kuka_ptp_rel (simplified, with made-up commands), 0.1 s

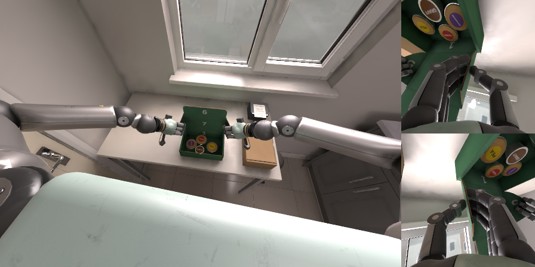R joints 71 48 -98 113 -29 -25 5, 544 -57 162, 44 50 -75, -67 74 10, 0, tips 0 -11 144, 23 4 146, 0 6 145, -23 5 146. L joints 75 68 -109 123 -21 -28 15, 512 199 159, 54 -36 -76, 36 92 -18, 0, tips 0 11 145, 23 -6 146, 0 -6 147, -23 -6 147. Torso joints 896. Base. Head 11 58. Camera 122 13 759, 53 10 -85, 19 -98 0

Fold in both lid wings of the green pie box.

R: PTP_REL {A1 -0.87, A2 -0.87, A3 0.83, A4 0.65, A5 -0.85, A6 -3.14, A7 5.26}
L: PTP_REL {A1 -0.63, A2 -0.72, A3 0.42, A4 0.56, A5 0.00, A6 -2.51, A7 3.72}
